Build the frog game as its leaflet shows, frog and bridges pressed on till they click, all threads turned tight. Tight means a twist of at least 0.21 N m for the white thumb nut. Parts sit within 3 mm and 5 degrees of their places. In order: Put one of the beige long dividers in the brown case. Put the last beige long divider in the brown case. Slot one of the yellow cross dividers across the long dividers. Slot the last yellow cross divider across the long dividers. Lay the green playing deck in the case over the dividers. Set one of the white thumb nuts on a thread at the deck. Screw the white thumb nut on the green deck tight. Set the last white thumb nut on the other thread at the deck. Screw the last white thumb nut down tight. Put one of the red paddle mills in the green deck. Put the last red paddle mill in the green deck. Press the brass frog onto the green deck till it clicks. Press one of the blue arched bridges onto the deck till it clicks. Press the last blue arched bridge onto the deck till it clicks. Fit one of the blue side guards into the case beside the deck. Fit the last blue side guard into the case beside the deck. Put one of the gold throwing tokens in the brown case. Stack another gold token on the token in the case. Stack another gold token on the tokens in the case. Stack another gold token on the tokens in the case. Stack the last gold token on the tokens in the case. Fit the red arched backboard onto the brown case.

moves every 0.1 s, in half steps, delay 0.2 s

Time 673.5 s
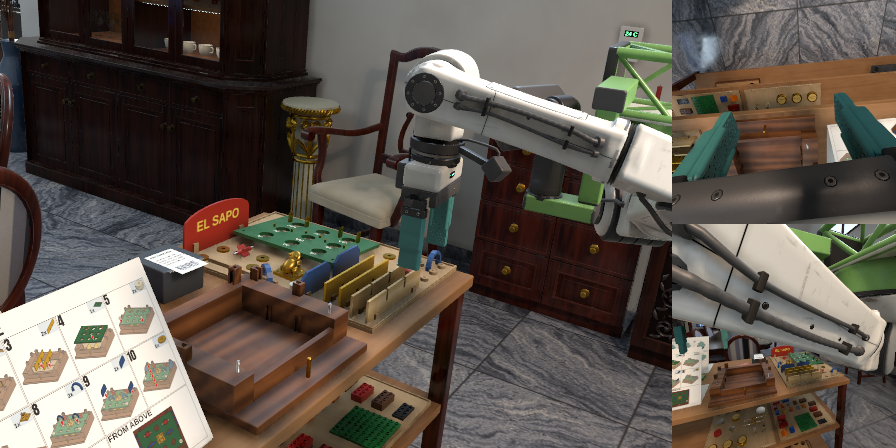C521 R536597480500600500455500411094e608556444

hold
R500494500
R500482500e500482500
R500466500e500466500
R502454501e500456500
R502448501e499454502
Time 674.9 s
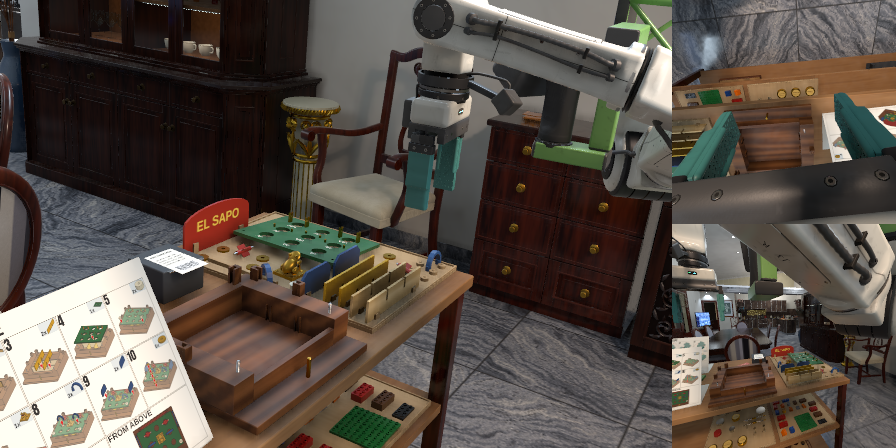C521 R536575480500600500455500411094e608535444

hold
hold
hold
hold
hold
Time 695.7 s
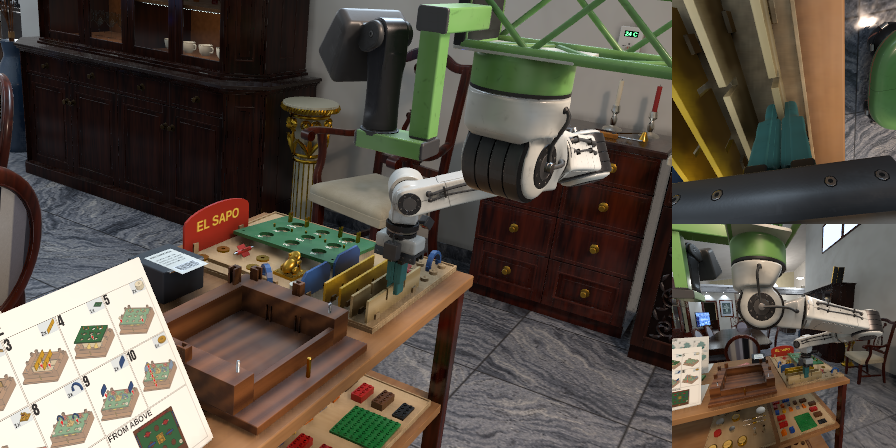C521 R543672611500600500585500447005e619584584

hold
R500474500
R498446499
R489428491
R476422482
R455430465
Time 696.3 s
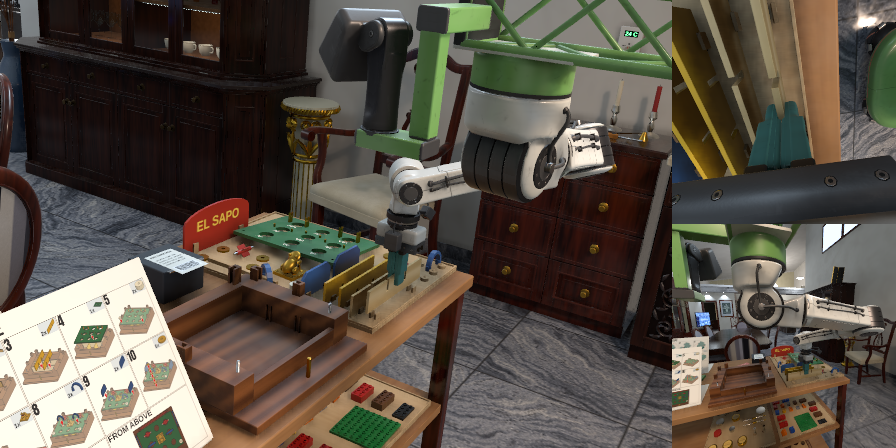C521 R542663611500600501585501447005e620578584

R438444451
R427458442
R422466439e436488535
R420474438
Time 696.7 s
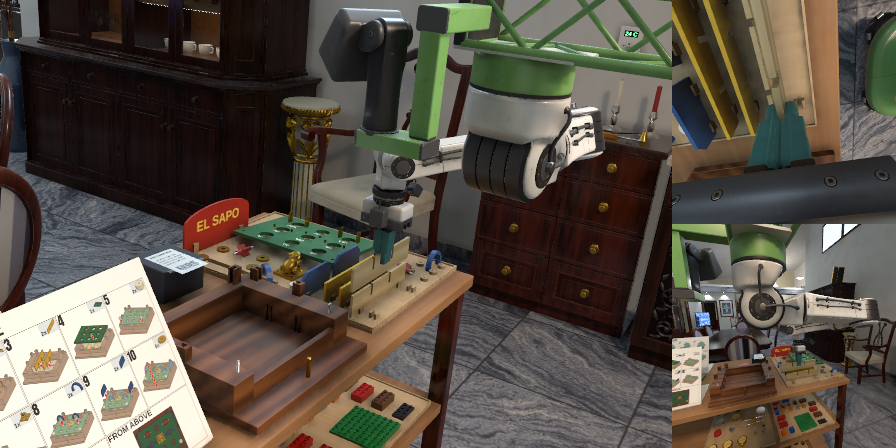C521 R530650601500600501585501447005e613573589

R420480438
R420484435
R420486435
R420488435e402504522
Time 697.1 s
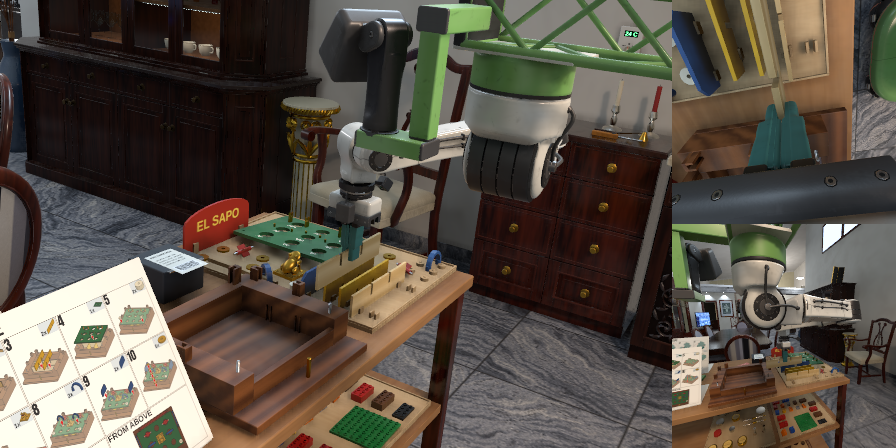C521 R512645588500600501585500447005e597573597

R419488437e398500517
R419488437
R419492437
R419494437
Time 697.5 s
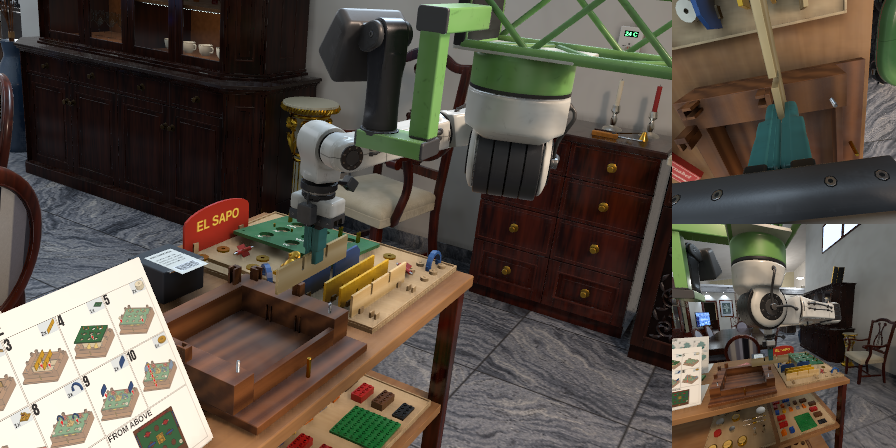C521 R494643575500600501585500447005e575574601

R420500435
R420506435e393506485
R422514439
R430526446
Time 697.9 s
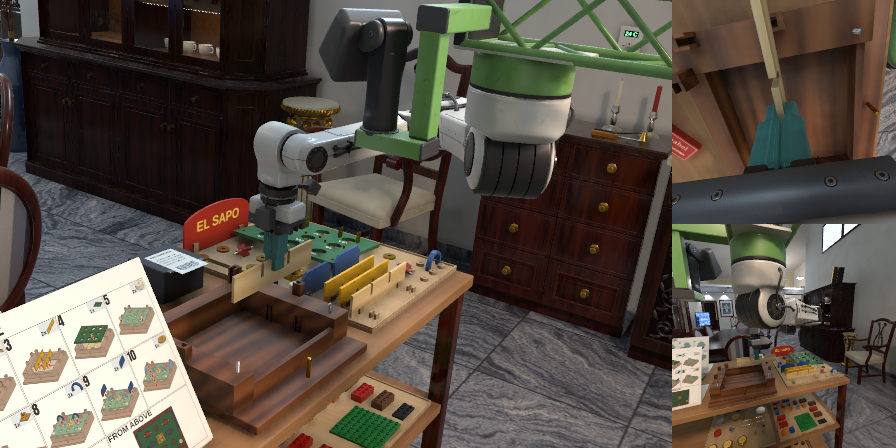C521 R476643561500600500585500447005e552576600

R443538455
R464542470
R485538487
R495522497
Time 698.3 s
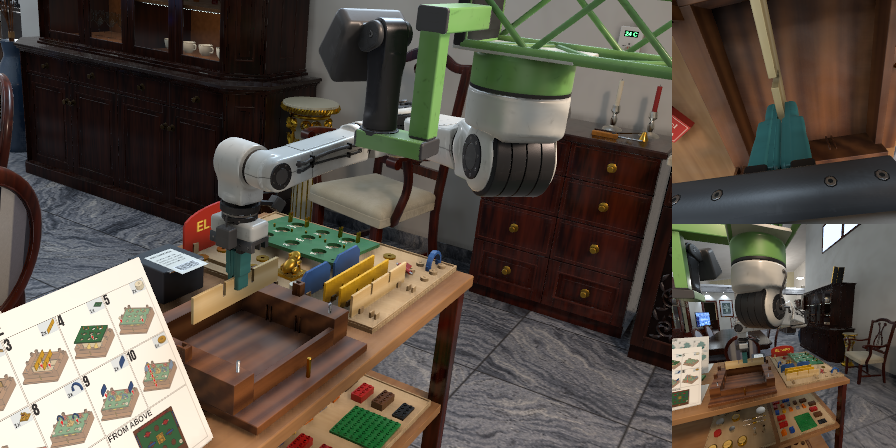C521 R463651552500600500585500447005e537582596

R500508500
hold
hold
hold
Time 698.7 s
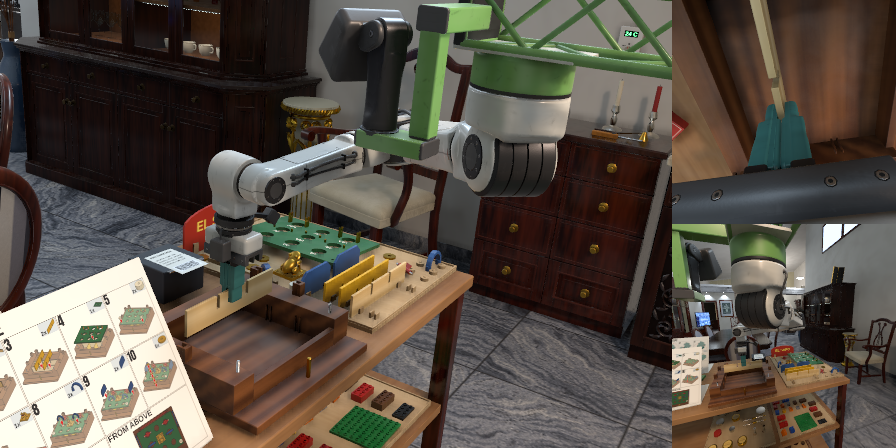C521 R463654552500600500585500447005e536584595

R499502502
R499506502
R499510502
R498510499
R498510499
R500510500
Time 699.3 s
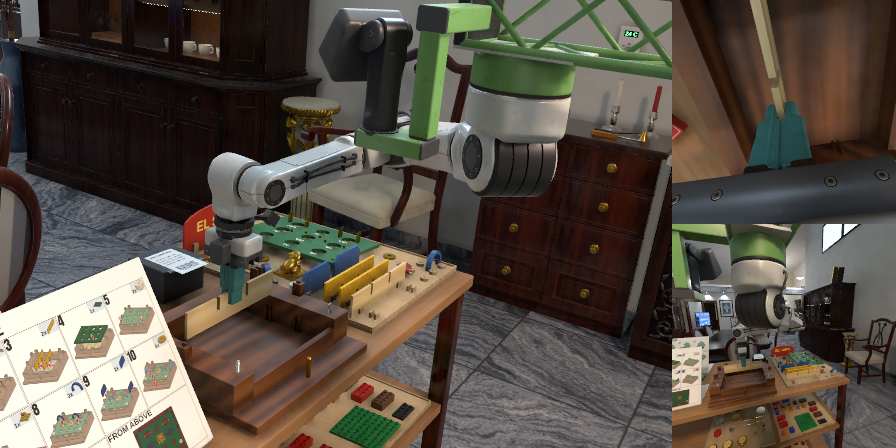C521 R463656552500600500585500447005e536585595

R502510501
R500510500
R500510500
R500510500
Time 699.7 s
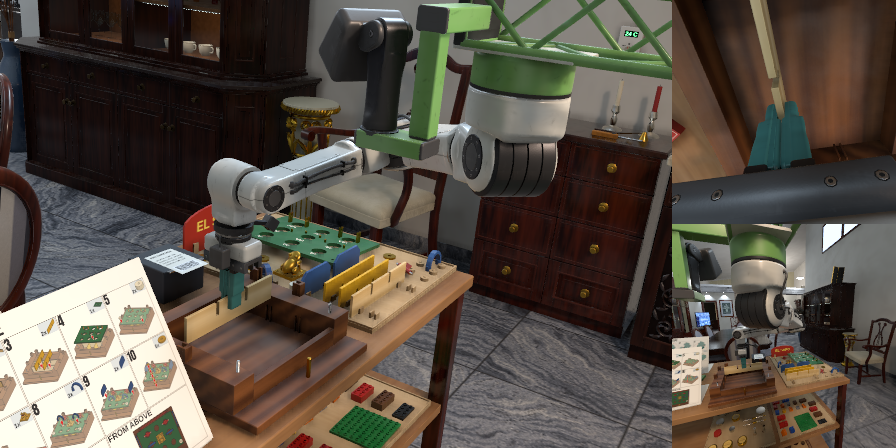C521 R462658552500600500585500447005e536587595

R500510500
R501510498
R501510498
R500510500
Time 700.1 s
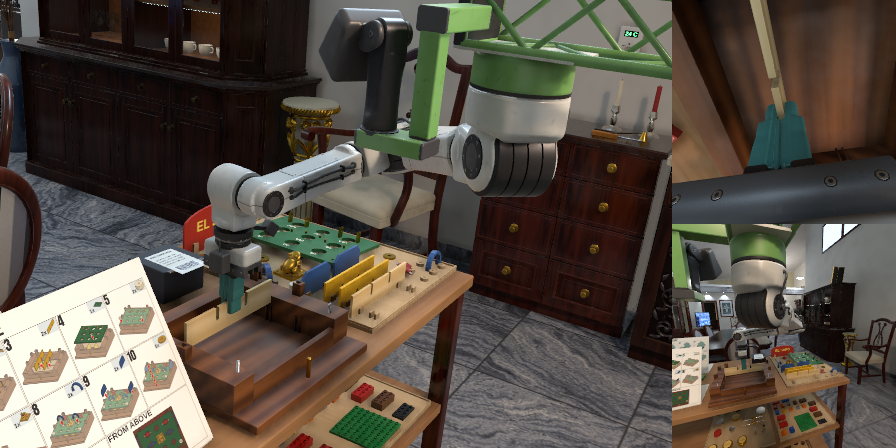C521 R462660552500600500585500447005e536588594

R500510500e500500500
R500510500e500500500
R500508500e498502499
R500510500
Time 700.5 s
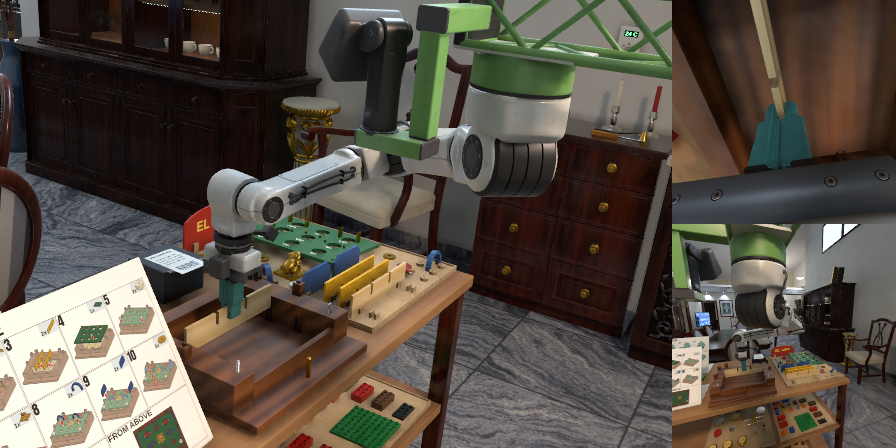C521 R462663552500600500585500447005e536589594

R500510500
R500510500
R500510500
R501510498
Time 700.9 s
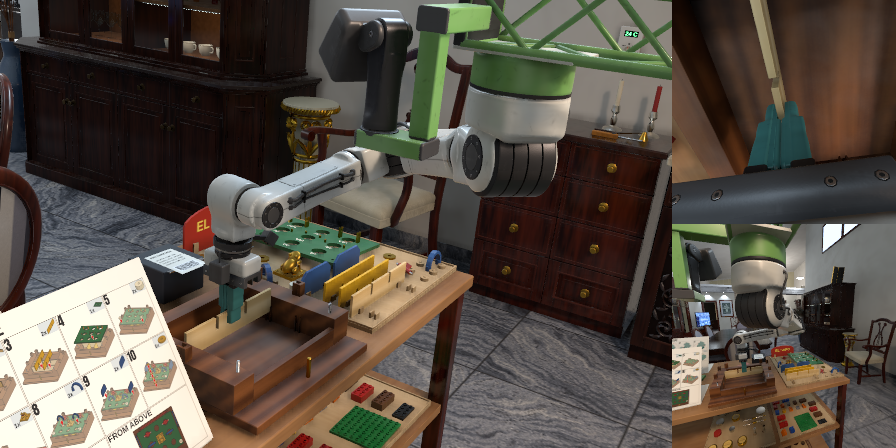C521 R462665552500600500585500447005e536590594

R501510498
R500510500
R500510500
R500508500
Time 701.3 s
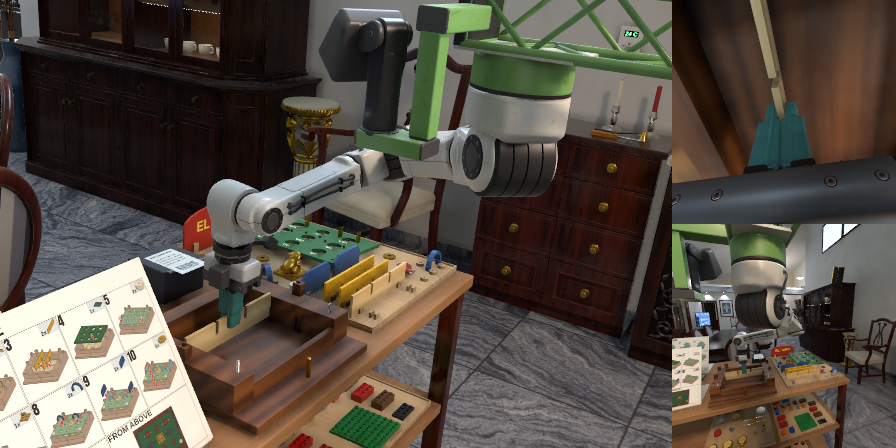C521 R462667552500600500585500447005e536592593

R502508501
R502510501
hold
hold
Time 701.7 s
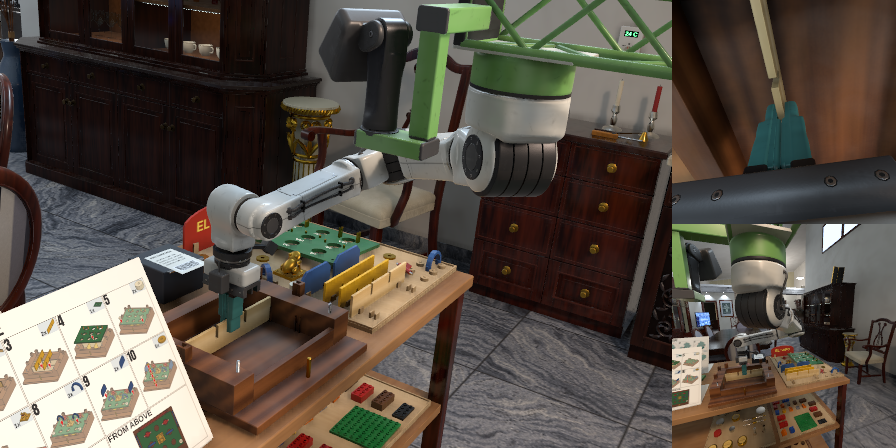C521 R462670552500600500585500447005e536593593

R500500500
R500498500500500500515
hold
hold
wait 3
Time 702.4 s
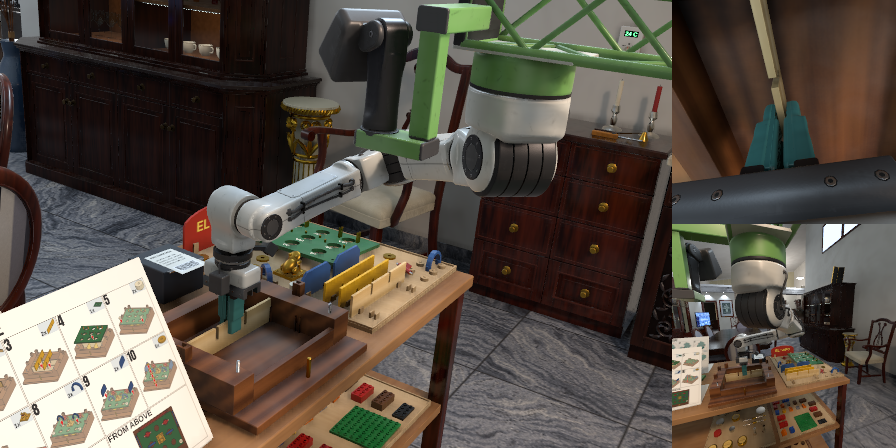C521 R462670552500600500585500447017e536593593

hold
hold
R500472500
R502444501500500500504
R515432513e516458516
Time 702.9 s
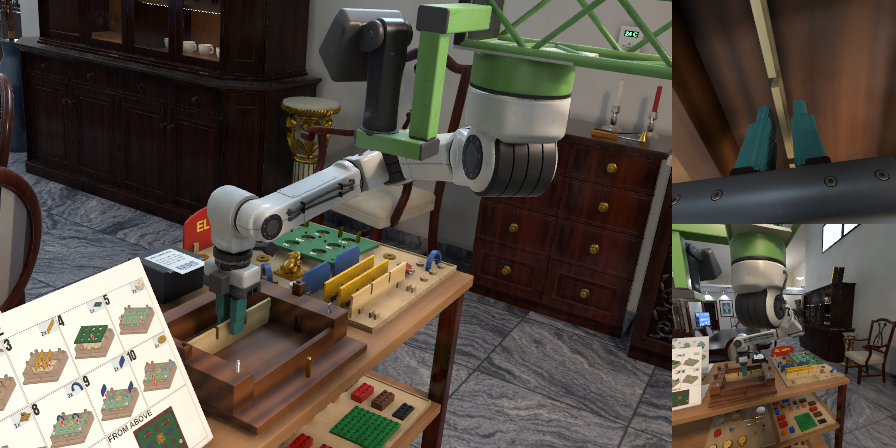C521 R462668552500600500585500447020e536592593

R532438528e535454523
R553450549
R567466564
R577480572
